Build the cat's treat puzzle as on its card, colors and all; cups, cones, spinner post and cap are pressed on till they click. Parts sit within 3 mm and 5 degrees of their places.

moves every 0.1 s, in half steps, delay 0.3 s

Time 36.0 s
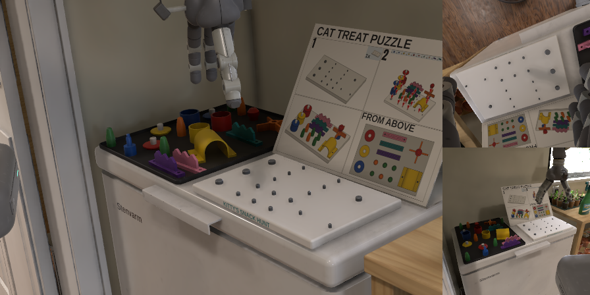C520 R492582563500600500479500598152t500408676i530590678m500590678r470590678e405482529

hold
B500500504
B500500513
B500500525
B500500538
R498500502 B500500549
R498500504 B500500558
B500500565
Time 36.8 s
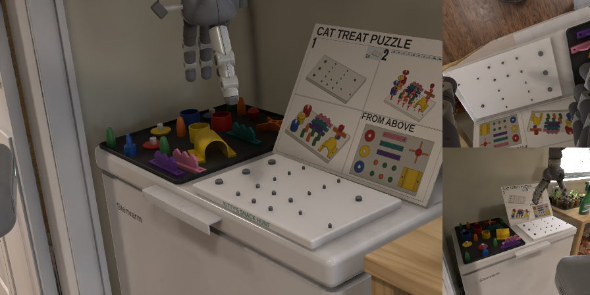C520 R490582570500600500474500596152t500408676i530590678m500590678r470590678e404482530

B500500571
B500500574
B500500576
B500500574
B500500571
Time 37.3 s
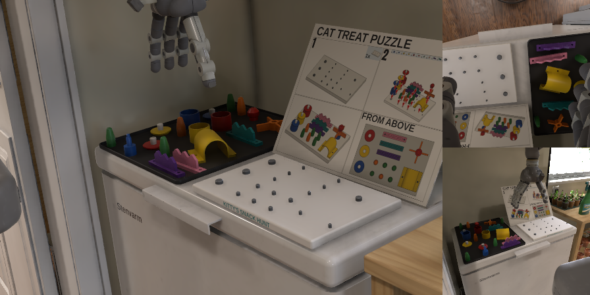C520 R473582599500600500451500587152t500408676i530590678m500590678r470590678e401482539

B500500565
B500500558
B500500548
B500500537
R502500498 B500500526
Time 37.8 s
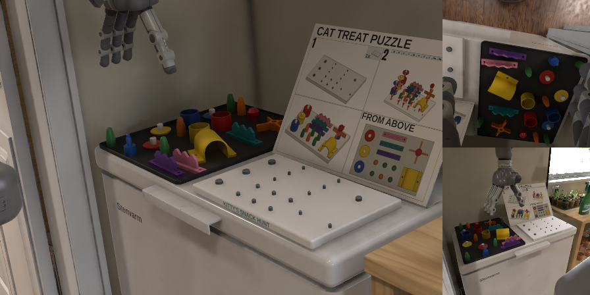C520 R448582625500600500430500571152t500408676i530590678m500590678r470590678e393482549

B500500513
R504500498 B505500505
B517500507
B532500515
B544501521
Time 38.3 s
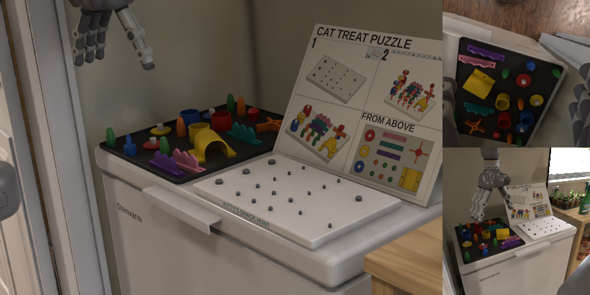C520 R436582633500600500423500563152t500408676i530590678m500590678r470590678e389482552

R500502504 B552501525
B553501525
B549501524
B540501520
B526500512
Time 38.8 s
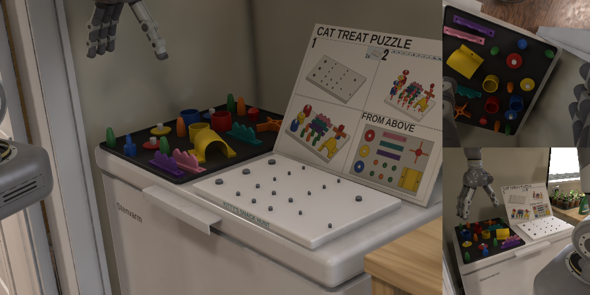C520 R441582655500600500418500558152t500408676i530590678m500590678r470590678e399482568

hold
R499496494
hold
hold
R502502500500502500500t500501500i500499500m500499500r500499500
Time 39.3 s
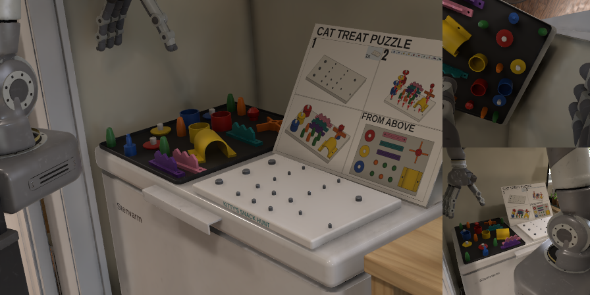C520 R443582671500600500416500554152t500408676i530590678m500590678r470590678e407482585

R504500486500508500500t500509500i500491500m500491500r500491500
R505500472500516500500t500512500i500488500m500488500r500488500
R511500461500524500500t500511499i500489499m500489499r500489499
R513502455500528500500t500506500i500502500m500502500r500502500
R512502451500528500500t500504502i500498501m500498501r500498501
